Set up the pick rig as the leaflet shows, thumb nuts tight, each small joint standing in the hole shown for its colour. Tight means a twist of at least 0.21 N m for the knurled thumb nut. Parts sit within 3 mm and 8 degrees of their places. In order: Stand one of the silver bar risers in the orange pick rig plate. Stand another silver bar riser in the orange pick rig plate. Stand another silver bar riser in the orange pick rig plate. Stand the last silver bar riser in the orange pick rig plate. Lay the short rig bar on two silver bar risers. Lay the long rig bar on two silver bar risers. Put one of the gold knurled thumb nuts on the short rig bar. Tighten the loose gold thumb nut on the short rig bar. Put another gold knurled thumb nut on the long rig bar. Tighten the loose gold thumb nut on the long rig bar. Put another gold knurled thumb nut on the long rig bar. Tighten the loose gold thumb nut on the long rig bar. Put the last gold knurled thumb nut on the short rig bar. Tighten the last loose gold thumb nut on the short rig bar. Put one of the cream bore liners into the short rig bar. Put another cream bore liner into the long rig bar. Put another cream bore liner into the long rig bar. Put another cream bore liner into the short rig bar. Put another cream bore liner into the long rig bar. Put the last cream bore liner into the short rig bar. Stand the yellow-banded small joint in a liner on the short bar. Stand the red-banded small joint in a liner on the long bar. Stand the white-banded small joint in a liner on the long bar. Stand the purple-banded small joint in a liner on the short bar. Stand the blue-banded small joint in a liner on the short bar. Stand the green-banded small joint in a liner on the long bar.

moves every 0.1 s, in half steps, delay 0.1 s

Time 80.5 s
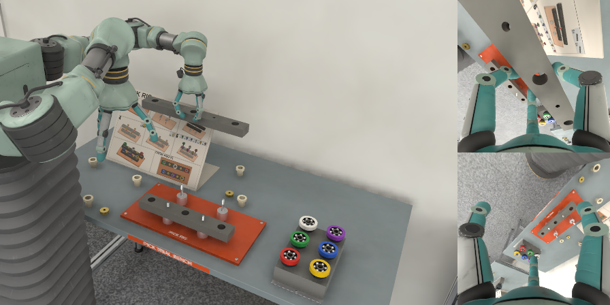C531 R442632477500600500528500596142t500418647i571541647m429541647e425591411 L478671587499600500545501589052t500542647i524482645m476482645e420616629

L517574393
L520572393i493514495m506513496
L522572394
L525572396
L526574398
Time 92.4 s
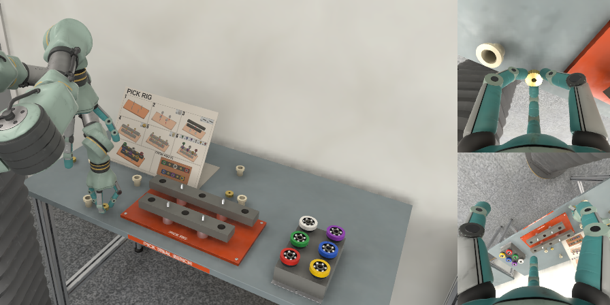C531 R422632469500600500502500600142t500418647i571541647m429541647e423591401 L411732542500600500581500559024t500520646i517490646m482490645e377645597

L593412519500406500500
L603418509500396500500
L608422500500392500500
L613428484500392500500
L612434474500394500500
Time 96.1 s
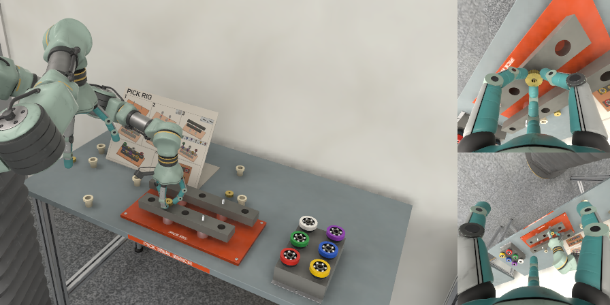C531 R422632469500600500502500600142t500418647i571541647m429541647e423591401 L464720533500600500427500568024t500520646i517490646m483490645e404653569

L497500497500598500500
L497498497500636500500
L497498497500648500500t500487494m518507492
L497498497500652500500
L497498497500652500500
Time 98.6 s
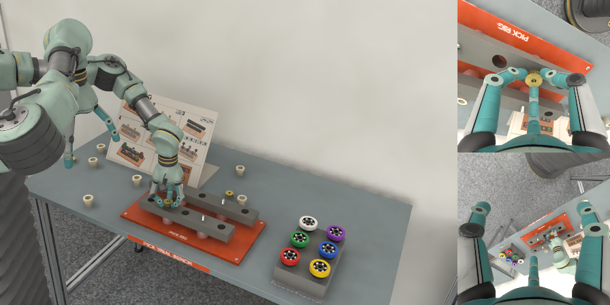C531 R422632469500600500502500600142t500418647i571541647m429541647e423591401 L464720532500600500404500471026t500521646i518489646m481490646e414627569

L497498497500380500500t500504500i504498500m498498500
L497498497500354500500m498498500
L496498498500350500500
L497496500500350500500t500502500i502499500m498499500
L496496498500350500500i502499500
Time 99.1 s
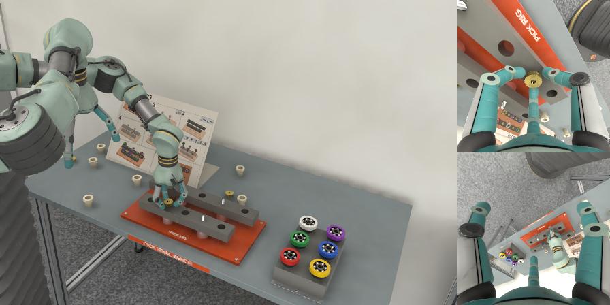C531 R422632469500600500502500600142t500418647i571541647m429541647e423591401 L464720532500600499459499409035t500525646i522487646m478487646e412631570

L499496499501350499500t500502500m498500500
L497496497501350499500
L497496497500348500500t500501501i501500501
L497496497500348500500
L497498500500350500500
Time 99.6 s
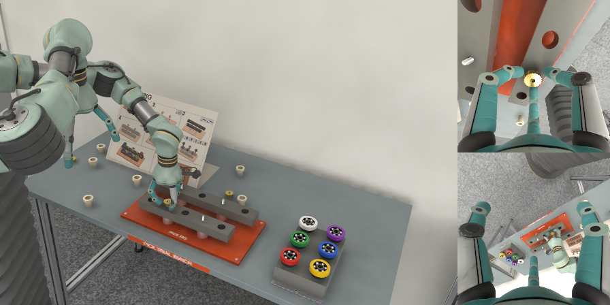C531 R422632469500600500502500600142t500418647i571541647m429541647e423591401 L464720532500600500555500417039t500527646i523486646m476486646e411634571

L497498500500350500500
L497498500500350500500
L497496497500350500500
L497496497501350501500
L497496497501350501500
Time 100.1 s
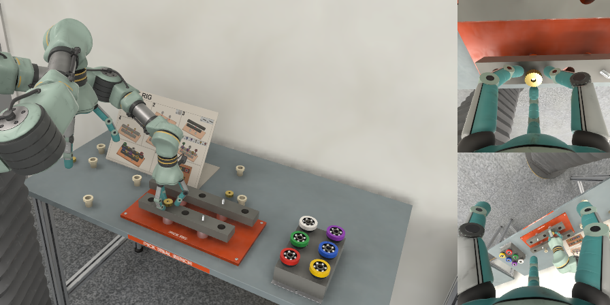C531 R422632469500600500502500600142t500418647i571541647m429541647e423591401 L464720532500600500599500514039t500528647i524486647m476486646e409639572

L497496497500350500500e493536490
L497498497501350499500
L496498498500350500500t500498500i498501500m502501501
L497498500500350500500t500496499i495503498m504502499
L497496500500350500500t500496500i496502500m502501501
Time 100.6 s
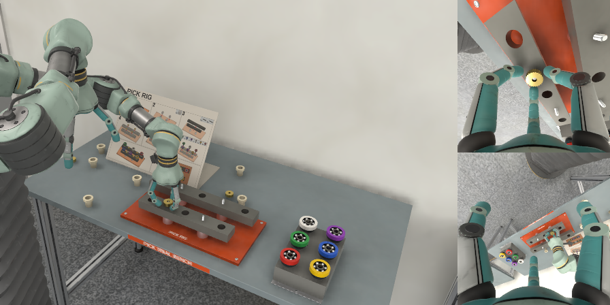C531 R422632469500600500502500600142t500418647i571541647m429541647e423591401 L464720532500600500530500595039t500527647i524486647m476487646e407646571

L497496497500350500500t500495500i495503500m505502500
L497496497500366500500t500496500
L497496497500448500500t500495500i496503500m505503500
L497498497500546500500t500497499i497502499m503502499
L497496497501620499500t500492496i491505495m509506495
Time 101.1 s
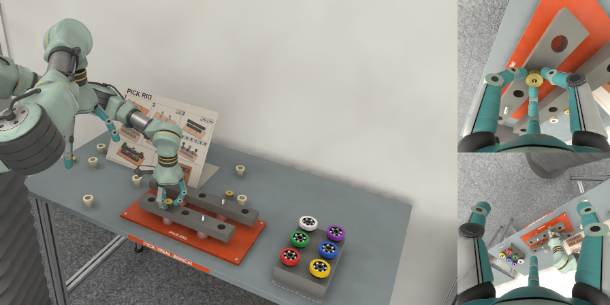C531 R422632469500600500502500600142t500418647i571541647m429541647e423591401 L464720532500600500440500580027t500522647i518490647m481489647e405651570

L499496499501646499500t500487494i485509492m516509491
L499496499500650500500t500487494
L499496499500650500500t500486494i485509492m517509491
L500494497500650500500
L499494496500650500500
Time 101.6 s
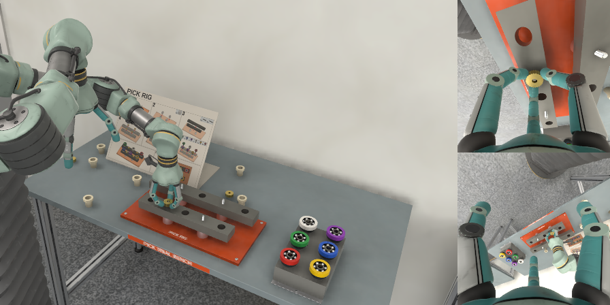C531 R422632469500600500502500600142t500418647i571541647m429541647e423591401 L464721532500600500541500591024t500521646i516491646m483490646e407644571

L499494496500652500500
L499494496500652500500
L499494496499652499500
L499494496499650499500i484509491m515510492
L497494494499650499500
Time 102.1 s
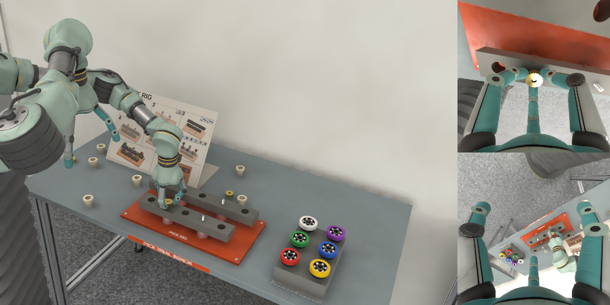C531 R422632469500600500502500600142t500418647i571541647m429541647e423591401 L464720533500600500600500502024t500520646i517491646m483489646e409638571

L497494494500650500500
L497494494500650500500
L497494494500652500500
L497494494500652500500
L497494494500652500500
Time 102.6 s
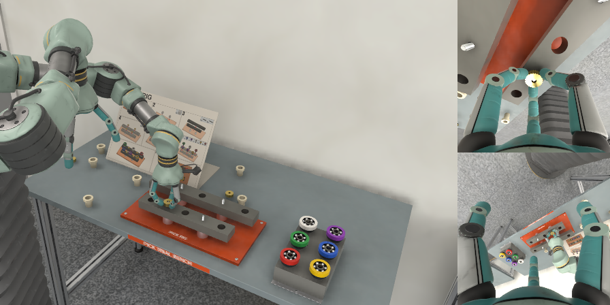C531 R422632469500600500502500600142t500418647i571541647m429541647e423591401 L464721533500600500546500411024t500520646i517490646m483489646e411633571

L496494496500650500500
L496494496499650501500t500488494m515511491
L496494496499650501500
L496494496500650500500t500491496i488508494m512509494
L496494496500650500500t500497499i496503498m504503498
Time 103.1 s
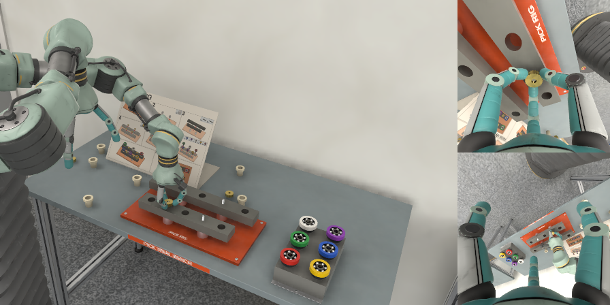C531 R422632469500600500502500600142t500418647i571541647m429541647e423591401 L464721533500600500449500414024t500520646i516490646m482489646e413630570

L496494496500634500500t500501500i501500500m500499500
L496494496500552500500t500502500i502499500m499499500
L496494498500454500500t500503500i504499500m498498500
L496496498500380500500t500504500i505498500m498498499
L497498500500354500500t500505500i506497500m496498499
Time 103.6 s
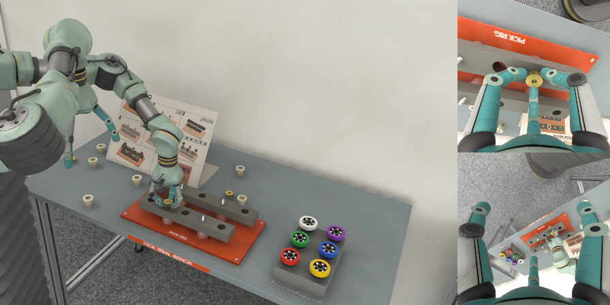C531 R422632469500600500502500600142t500418647i571541647m429541647e423591401 L464720532500600500411500454030t500523646i519488646m479487647e413628570

L497498500500350500500t500504500
L497498500500350500500m498500500
L497496500500350500500
L496498498500358500500t500501500
L497496497500400500500
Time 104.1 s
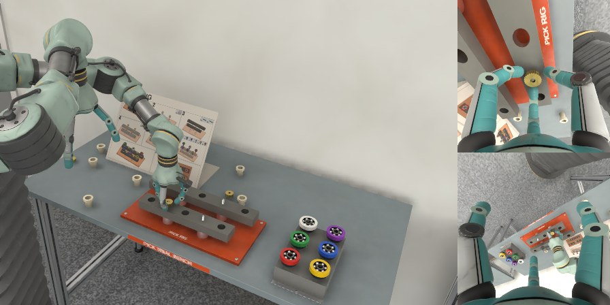C531 R422632469500600500502500600142t500418647i571541647m429541647e423591401 L464720532500600499492499400039t500527646i524486646m476486646e412631571

L497498497500448500500
hold
hold
hold
L496496498501450499500
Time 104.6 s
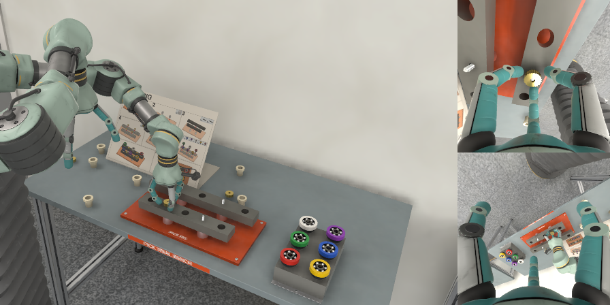C531 R422632469500600500502500600142t500418647i571541647m429541647e423591401 L464720532500600499536499407040t500528646i524486646m476486646e411633571

L496496498501400499500
L496496498500360500500
L499496499500352500500e493532495
L499496499500350500500
L499498499501350501500
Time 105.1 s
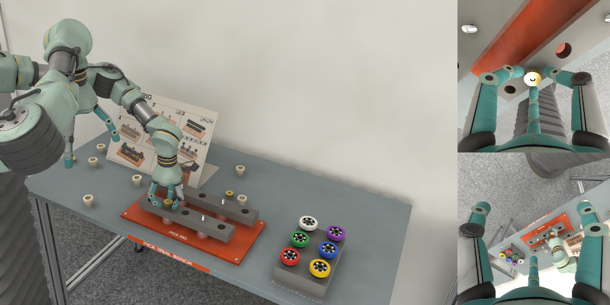C531 R422632469500600500502500600142t500418647i571541647m429541647e423591401 L464720532500600500591500459040t500528646i524486646m476486646e410637571

L496498498500350500500
L497498497500350500500
L496496498500350500500
L499496499500350500500
L499496499500348500500
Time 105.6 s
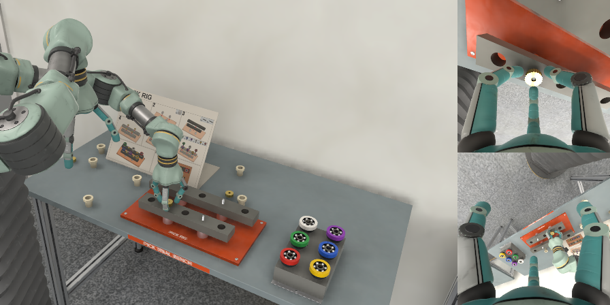C531 R422632469500600500502500600142t500418647i571541647m429541647e423591401 L464720532500600500576500565040t500528646i524486646m476486646e408643571

L497498497500348500500t500497500i498502500m502501500
L497498497500350500500t500497499i496503499m504503499
L497496497501350501500t500497500i498501500m502501500
L497496497501350501500t500496500i497502500m503502500
L497496497500366500500i497502501m503502501
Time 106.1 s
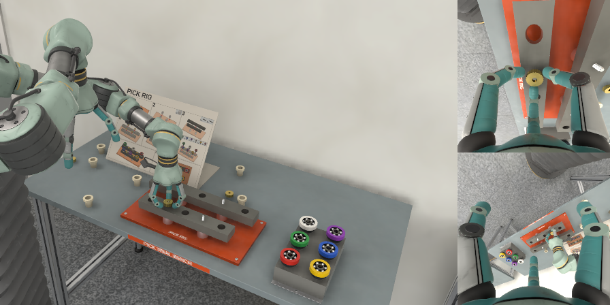C531 R422632469500600500502500600142t500418647i571541647m429541647e423591401 L464720532500600500486500599034t500525646i521488646m479488646e406648571

L497498497501450499500t500496501
L496498498501546499500t500501500i496502500m504502500
L499496499500620500500t500498499i497501499m503501499
L499496499500646500500t500493497i492504496m509504496
L499496499500650500500t500488495i487508493m514508492
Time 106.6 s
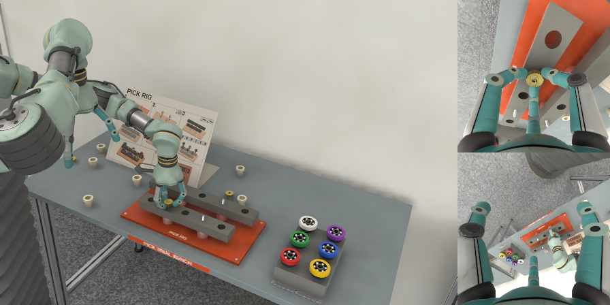C531 R422632469500600500502500600142t500418647i571541647m429541647e423591401 L464720532500600500475500597027t500523646i517489646m481490647e406648570

L497496497500652500500t500486494i484510491m517509491
L497494497500650500500
L499494499500650500500
L499494499499650499500
L499494499500652500500m515509492
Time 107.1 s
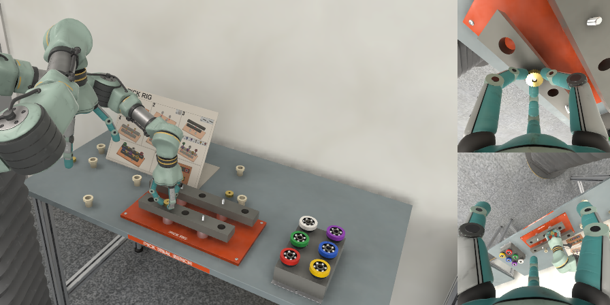C531 R422632469500600500502500600142t500418647i571541647m429541647e423591401 L464721532500600501569500573024t500521646i516490646m483490646e408643571

L499494496500652500500
L499494496500650500500
L499494496500650500500
L499494496499650499500
L499494496500652500500
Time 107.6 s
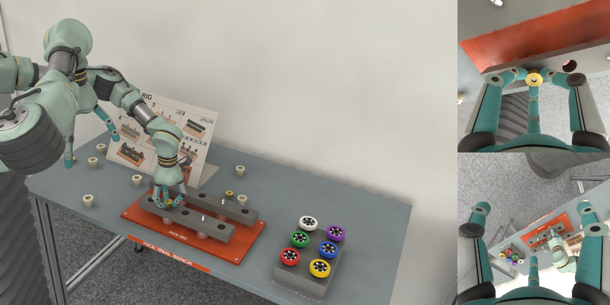C531 R422632469500600500502500600142t500418647i571541647m429541647e423591401 L464721533500600501591500459024t500521646i516490646m483490646e410636571

L497494494500650500500
L497494494500650500500
L497494494499650501500
L497494494499652501500
L497494494500652500500
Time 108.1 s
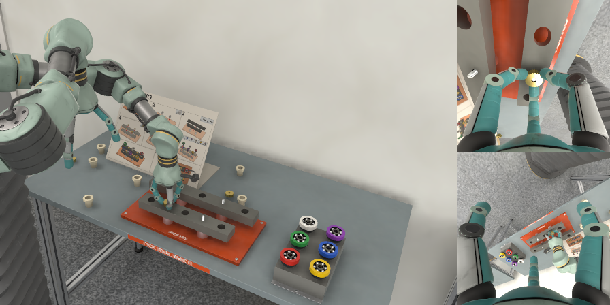C531 R422632469500600500502500600142t500418647i571541647m429541647e423591401 L464721533500600500503500400024t500520646i516489646m483490646e412631570

L497494494500652500500
L496494496500650500500t500491496i489508494m512507494
L496494496499650501500t500497499i496503498m504502498
L496494496500634500500t500501500i501500500m500499500
L496494496500552500500t500502500i502499500m499499500
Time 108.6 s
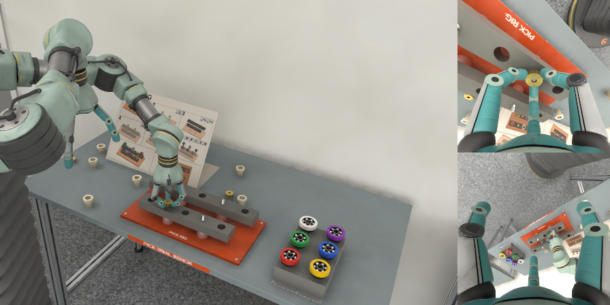C531 R422632469500600500502500600142t500418647i571541647m429541647e423591401 L464721532500600500411500454025t500521646i516489646m481489646e414627569

L496494496500454500500t500503500i503499500m498499500
L497496497500380500500t500504500i504498500m498498500
L497498500500354500500t500503500m498499499
L497498500500350500500
L497498500500350500500
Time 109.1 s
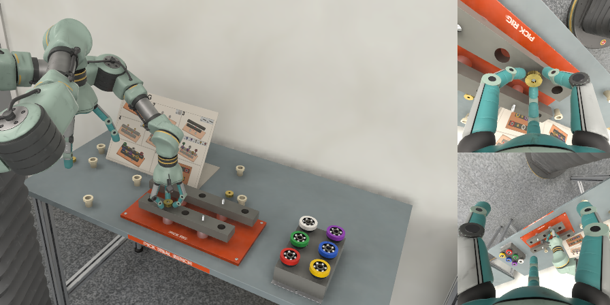C531 R422632469500600500502500600142t500418647i571541647m429541647e423591401 L464720532500600500440500420034t500526646i520486646m478487646e413629570

L496496498500350500500t500501500i502500500m498499500
L496498498500350500500t500502500i503500500
L497496497500350500500
L496498498500348500500t500501501e492534500
L497496497500348500500
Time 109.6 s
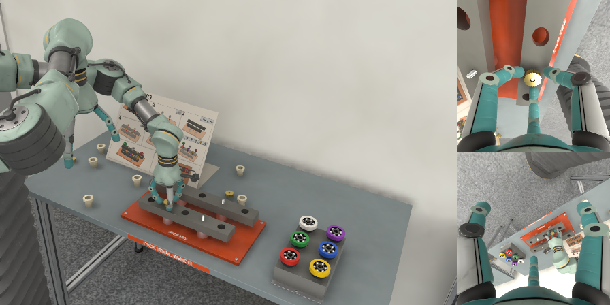C531 R422632469500600500502500600142t500418647i571541647m429541647e423591401 L464720532500600499535500406038t500527646i523486646m476486646e412632571

L496498498501350499500
L499496499501350499500
L499496499501350501500
L496496498500350500500
L497496497500350500500
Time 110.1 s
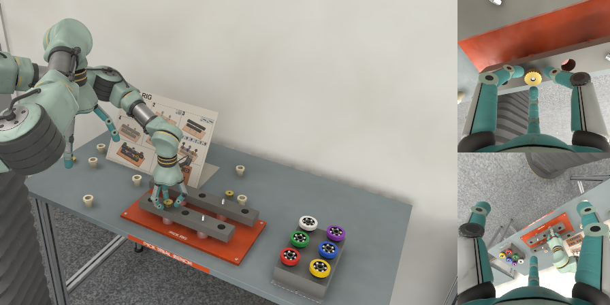C531 R422632469500600500502500600142t500418647i571541647m429541647e423591401 L464720532500600500600500503039t500527647i524486646m476486646e409639571

L496498498500350500500
L499496499500350500500
L499498499500350500500
L497496497500350500500t500498500i498501501m502501501
L497498497500350500500t500495499i496502499m504502499
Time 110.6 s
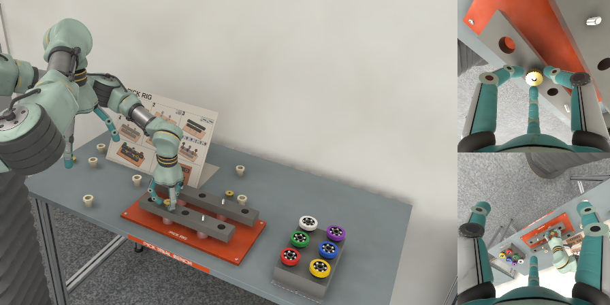C531 R422632469500600500502500600142t500418647i571541647m429541647e423591401 L464720532500600500541500591039t500527647i524486646m476486646e407645571

L497496497500350500500t500496499i498501500m502501500
L497498497501350501500t500495500i496503500m504503500
L499496499500366500500t500498501
L497498497500448500500t500501500i497502500m503502500
L497496497500546500500i496502500m504502500
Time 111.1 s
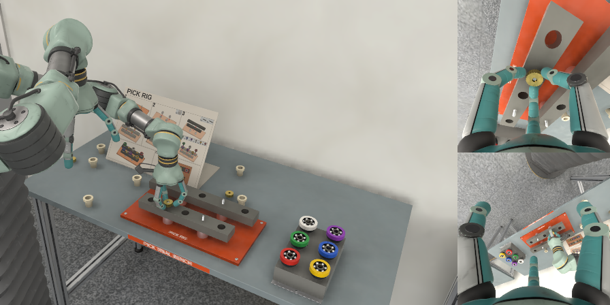C531 R422632469500600500502500600142t500418647i571541647m429541647e423591401 L464720532500600500439500579029t500523647i519489647m480489647e405651570

L497496497500620500500t500495498i497502498m504502498
L499496499501646499500t500490497i492504496m508505496
L497496500500650500500t500486495i488507493m513507493
L497496497500650500500t500485494i485509492m516509491
L497494497500650500500i485510492m516509491
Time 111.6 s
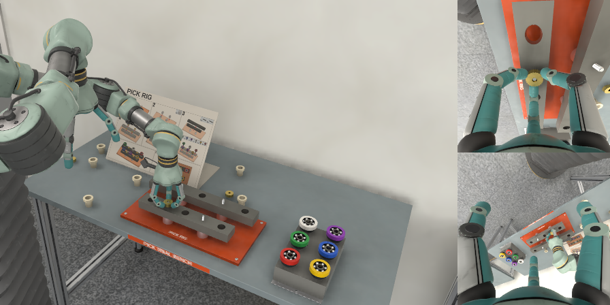C531 R422632469500600500502500600142t500418647i571541647m429541647e423591401 L464720532500600500520500598024t500521646i516490645m482490646e407645571

L497494497499650499500
L497494497499652499500
L497494497500652500500m515509492
L499494496500652500500
L499494496500650500500
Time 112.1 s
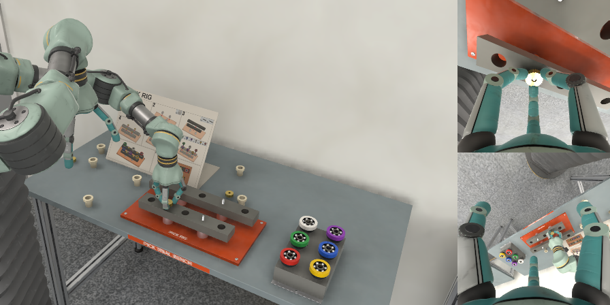C531 R422632469500600500502500600142t500418647i571541647m429541647e423591401 L464720533500600500597500524024t500521646i517490645m483490645e409639571

L499494496500650500500
L499494496500650500500
L499494496500650500500
L499494496500642500500i484510491
L496494496500602500500
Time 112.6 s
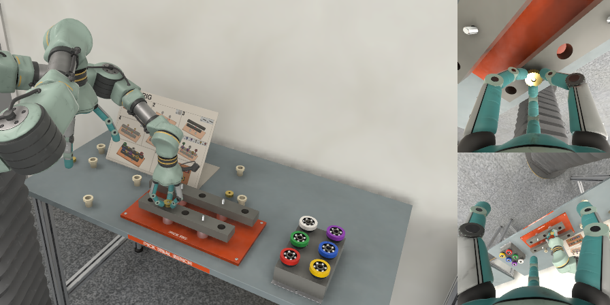C531 R422632469500600500502500600142t500418647i571541647m429541647e423591401 L464721533500600500564500424024t500520646i517489646m483489646e411634571

hold
hold
hold
hold
L497494494500550500500
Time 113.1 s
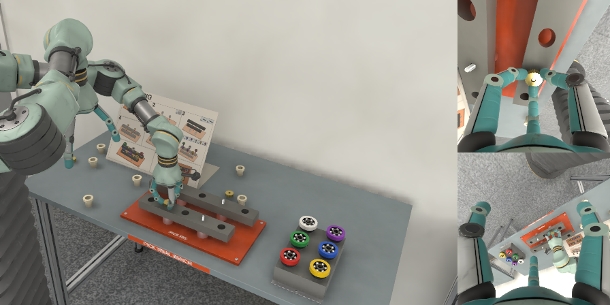C531 R422632469500600500502500600142t500418647i571541647m429541647e423591401 L464721533500600500535500406024t500520646i517489646m483489646e411633571

L497494494500600500500
L497494494500640500500
L496494496499648501500
L496494496499650501500
L496494496500650500500t500490496i488508494m512507494
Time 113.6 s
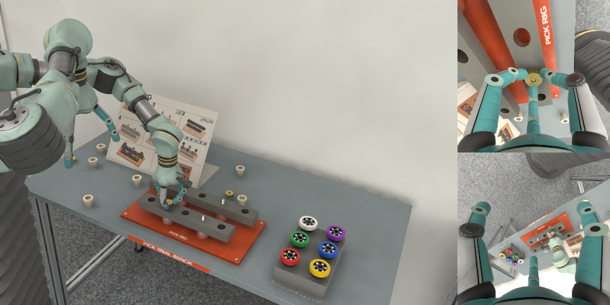C531 R422632469500600500502500600142t500418647i571541647m429541647e423591401 L464721533500600500459500409024t500520646i516489646m483489646e413629570

L496494496500650500500t500497499i496503498m504502498
L496494496500634500500t500501500i501500500m499500500
L497494497500552500500t500502500i502499500m499499500
L497496497500454500500t500503500i503499500m498499500
L499496499500380500500t500504500i504499500m498498500
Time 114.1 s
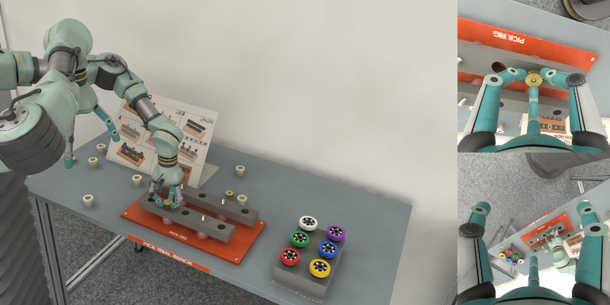C531 R422632469500600500502500600142t500418647i571541647m429541647e423591401 L464720532500600500405500470028t500522646i517487646m480488647e414627569

L497498500500354500500t500505500i505498500m497498499
L497498500500350500500t500504500i505499501m497499500
L496498498500350500500t500503500
L496496498500350500500
L496496498500350500500i501500500
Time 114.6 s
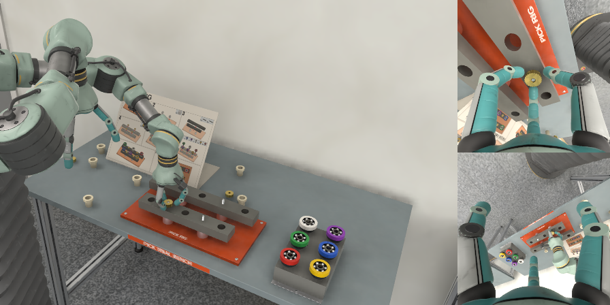C531 R422632469500600500502500600142t500418647i571541647m429541647e423591401 L464720532500600500470500405038t500527646i523486647m477486646e413630570

L499496499500350500500
L497498497500350500500
L497498497500350500500
L496498498503350500500
L497496500501348501500
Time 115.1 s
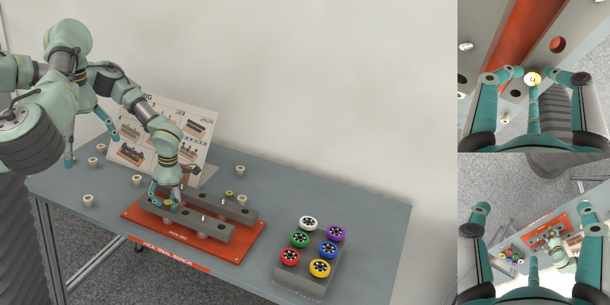C531 R422632469500600500502500600142t500418647i571541647m429541647e423591401 L464720532500600499580500440039t500528646i524486647m476486647e410635571

L497496500500348500500e493532495
L499496499500350500500
L496498498501350499500
L497496497501350499500
L497496497500350500500
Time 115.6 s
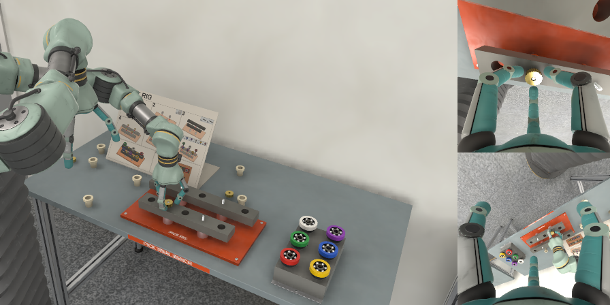C531 R422632469500600500502500600142t500418647i571541647m429541647e423591401 L464720532500600500589500546039t500528646i524486647m476486647e408641571

L497496497500350500500
L497498497500350500500
L497498497500350500500t500496499i495503498m505503498
L497498497500350500500t500497500i497502500m503502500
L499496499500350500500t500493500i496502500m504502500
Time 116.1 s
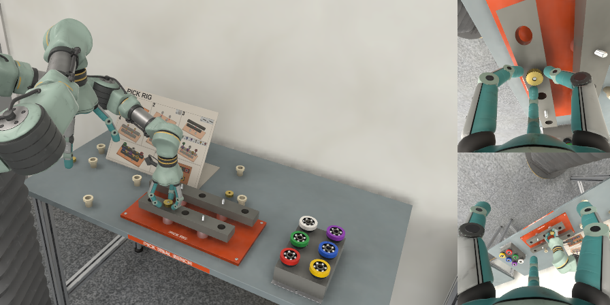C531 R422632469500600500502500600142t500418647i571541647m429541647e423591401 L464720532500600500508500600038t500527646i523486646m477486646e407646571

L499496499500366500500t500497501i498502501m502502501
L496496498500448500500t500496500i497502500m503502500
L497496497500546500500t500501500i496502500m504502500
L497496497500620500500t500497499i498501499m502501499
L497496497500646500500t500493497i493504497m508504496
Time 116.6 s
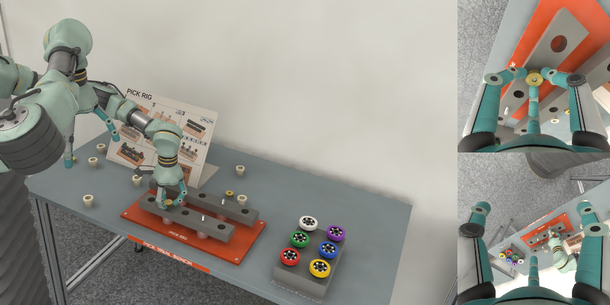C531 R422632469500600500502500600142t500418647i571541647m429541647e423591401 L464720532500600500446500584028t500523647i518490646m481489647e405650570

L497496497500650500500t500488495i489507494m512506494
L497496497500650500500t500486494i486509492m515508492
L497496497500652500500t500485494i485509492m516509492
L497494497500652500500t500486494
L497494497499652499500
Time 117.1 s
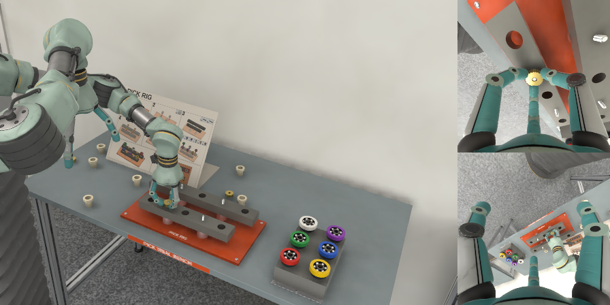C531 R422632469500600500502500600142t500418647i571541647m429541647e423591401 L464720532499600500560500580024t500521646i516490645m483490646e408642571

L497494497499650499500i485509492
L497494497500650500500
L499494496500650500500
L499494496500650500500
L499494496499650499500
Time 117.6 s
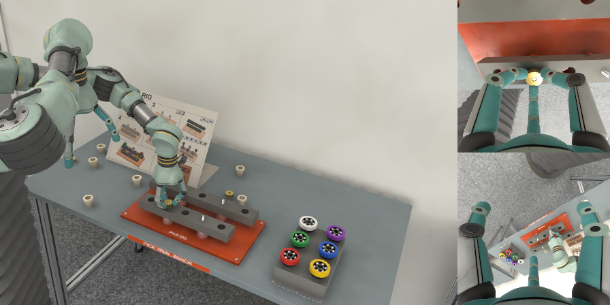C531 R422632469500600500502500600142t500418647i571541647m429541647e423591401 L464720533500600500600500491024t500521646i517490646m483490646e410637571

L499494496500650500500
L497494494500650500500i485511491
L497494494500650500500
L497494494500652500500
L497494494500652500500
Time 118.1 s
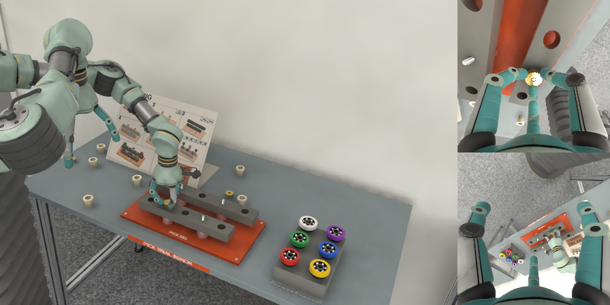C531 R422632469500600500502500600142t500418647i571541647m429541647e423591401 L464721533500600500525500403024t500520646i517490646m483489646e412631571

L497494494500652500500
L497494494499650501500
L496494496499650501500t500491496i489508494m512508494
L496494496499650501500t500497499i496503498m504503498
L496494496500634500500t500501500i501500500m500499500
